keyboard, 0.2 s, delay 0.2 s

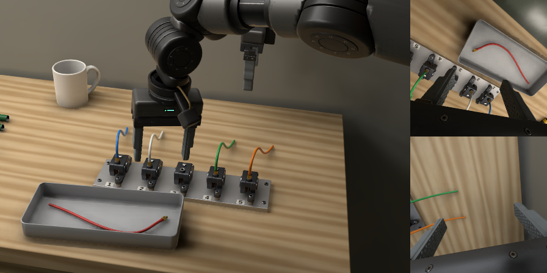R 124 602 1170, 0 100 0, 17 0 99, 110. L -53 597 844, -9 99 6, -98 -8 -20, 73. Camera 753, 2 55 83, 100 -4 0

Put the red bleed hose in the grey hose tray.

L> z4
